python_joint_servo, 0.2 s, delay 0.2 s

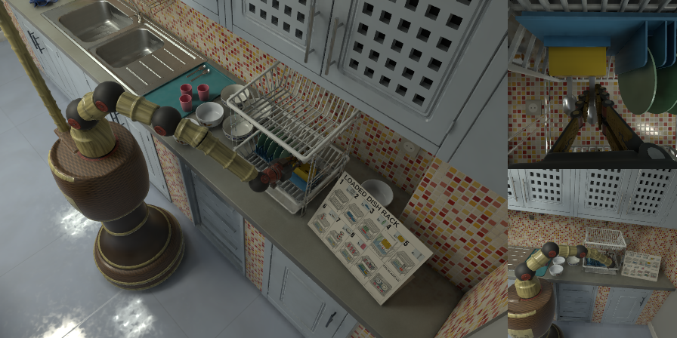R joints 64 50 42 34 92 60 -125, 632 -682 153, 96 0 -27, -1 100 -4, 11. Torso joints 267. Base. Camera -260 -1282 1424, 43 44 -79, 71 -70 0
arm.servo_j([1.116, 0.878, 0.725, 0.594, 1.611, 1.047, -2.189])
arm.gripper.move(0.011)
torso.move(0.267)
base.move(0.000, 0.000, 0.000)

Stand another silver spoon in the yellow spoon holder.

arm.servo_j([1.116, 0.877, 0.726, 0.594, 1.613, 1.047, -2.191])
arm.gripper.move(0.038)
